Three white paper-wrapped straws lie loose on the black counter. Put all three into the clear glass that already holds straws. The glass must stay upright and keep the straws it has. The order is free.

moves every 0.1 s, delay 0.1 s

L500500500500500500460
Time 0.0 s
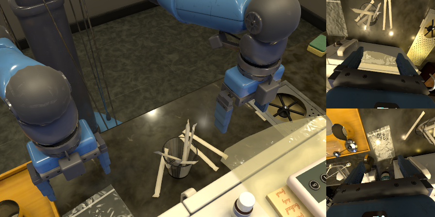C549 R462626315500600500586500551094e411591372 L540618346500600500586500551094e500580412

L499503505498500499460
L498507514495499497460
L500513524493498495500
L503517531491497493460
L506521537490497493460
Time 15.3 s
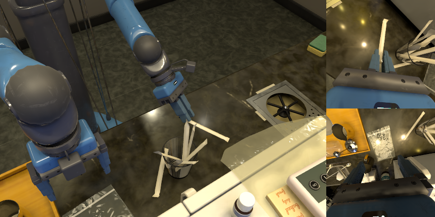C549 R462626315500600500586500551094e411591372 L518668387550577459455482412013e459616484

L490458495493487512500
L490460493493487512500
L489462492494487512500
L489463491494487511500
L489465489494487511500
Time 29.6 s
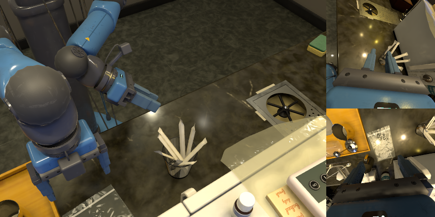C549 R462626315500600500586500551094e411591372 L495645382582558496518468407037e460615461

L490480529
L493484520
L495489512
L498495506
hold
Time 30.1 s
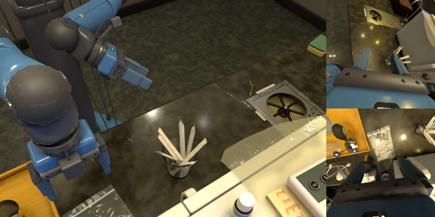C549 R462626315500600500586500551094e411591372 L490636394582558496518468407060e462617472

L500500500
hold
hold
hold
hold
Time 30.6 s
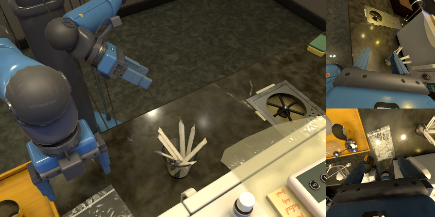C549 R462626315500600500586500551094e411591372 L490636394582558496518468407060e462617472

hold
hold
hold
hold
hold
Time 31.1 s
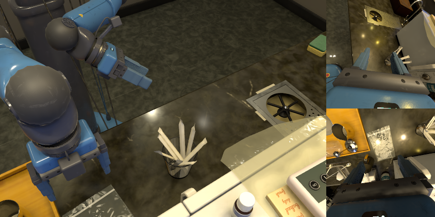C549 R462626315500600500586500551094e411591372 L490636394582558496518468407060e462617472

done
